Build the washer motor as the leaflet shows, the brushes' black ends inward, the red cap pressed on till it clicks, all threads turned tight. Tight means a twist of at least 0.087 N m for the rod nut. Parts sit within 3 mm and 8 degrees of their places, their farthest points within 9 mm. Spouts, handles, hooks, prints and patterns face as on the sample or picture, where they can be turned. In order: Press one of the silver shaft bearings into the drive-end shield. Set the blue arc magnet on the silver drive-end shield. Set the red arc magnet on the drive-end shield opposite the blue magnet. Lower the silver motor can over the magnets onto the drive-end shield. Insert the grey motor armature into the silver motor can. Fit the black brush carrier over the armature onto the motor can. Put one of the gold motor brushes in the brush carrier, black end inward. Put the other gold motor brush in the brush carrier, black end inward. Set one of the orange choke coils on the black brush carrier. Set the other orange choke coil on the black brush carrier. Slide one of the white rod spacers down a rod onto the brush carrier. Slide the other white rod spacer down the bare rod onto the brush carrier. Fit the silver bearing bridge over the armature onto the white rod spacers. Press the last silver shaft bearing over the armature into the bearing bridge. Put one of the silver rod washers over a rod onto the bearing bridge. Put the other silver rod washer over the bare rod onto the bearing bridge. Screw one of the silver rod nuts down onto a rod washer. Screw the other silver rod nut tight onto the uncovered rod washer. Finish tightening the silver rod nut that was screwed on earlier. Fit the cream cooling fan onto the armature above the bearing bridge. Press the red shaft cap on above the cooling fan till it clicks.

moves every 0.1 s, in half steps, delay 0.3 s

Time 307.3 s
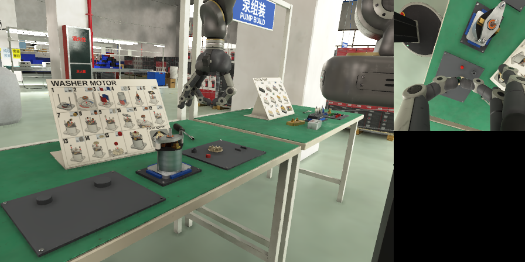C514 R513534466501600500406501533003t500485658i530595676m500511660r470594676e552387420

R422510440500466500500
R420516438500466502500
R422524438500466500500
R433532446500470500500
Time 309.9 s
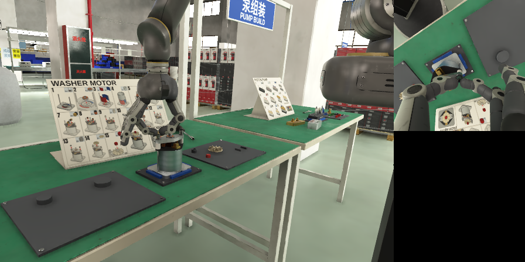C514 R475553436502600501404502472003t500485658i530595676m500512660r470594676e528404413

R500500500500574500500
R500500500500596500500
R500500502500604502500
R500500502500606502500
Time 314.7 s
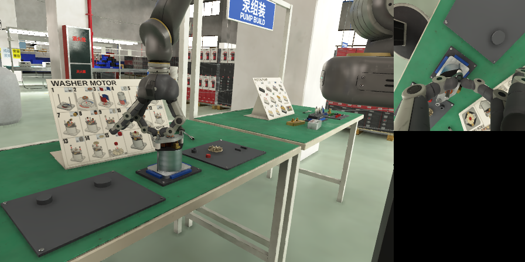C514 R475553437500600500400500506004t500485658i530622660m500513661r470621660e527404411

R500502500500572500500i500499501m500494497r500499501
R500500502500596500500t500504498i500497502m500493497r500498502e484504457
R500500502500604500500t500505498i500497502r500497502
R502500502500608500500t500505497i500496503m500492496r500496503
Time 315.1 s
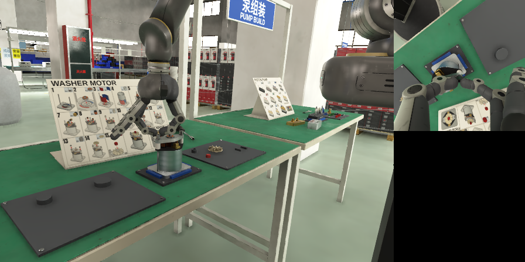C514 R475553436500600500401500484004t500485658i530619662m500512660r470619662e528403413

R502500502500608500500t500506497i500492505m500491496r500496503
R502500502500606500500t500507496i500492505m500490495r500493505
R502500502502604500500i500492505
R502502500502604500500i500492505
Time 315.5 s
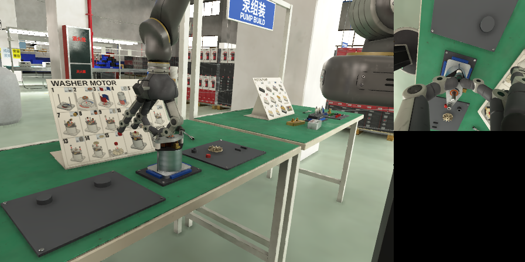C514 R475553437500600500419500558003t500485658i530615665m500512660r470615665e525405404

R502502500500596502500t500505497i500494503m500493496
R502500502500566502500t500502499i500501500m500497499r500501499
R500500502500534500500t500499500i500505497m500501500r500503498
R500500502500514498500t500498500m500502500r500503498
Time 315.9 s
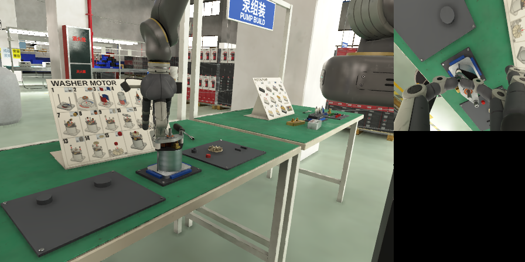C514 R475553437500600500486500599003t500485658i530606671m500511660r470608670e521407394

Rt500497500m500503500
hold
hold
R500500498500460500500t500500499i500507495m500501500r500506495
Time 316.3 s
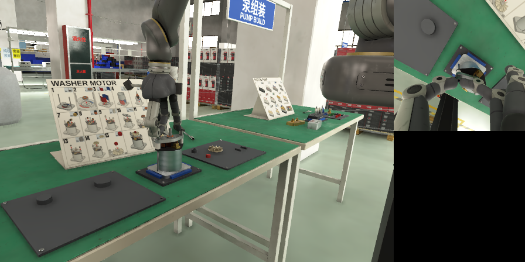C514 R475553437500600500520500598004t500484659i530607670m500512660r470610668e520409390

R500500500500420500500i500512492r500510492
R500500502500402500500i500513490r500510492
R500500500500396500500t500501500i500510492r500509493e512488539
R498500498500394500500i500506495
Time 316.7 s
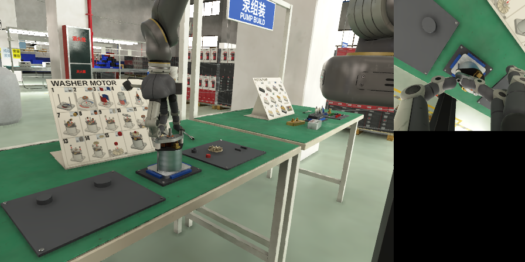C514 R475553437500600500508500600009t500482659i530609669m500514660r470611668e521408392

R498500498500394500500r500503497
R500500500500394500500i500502498r500501499
R500500500500396500500t500504500m500495500r500501499
R500500498500398498500t500505500
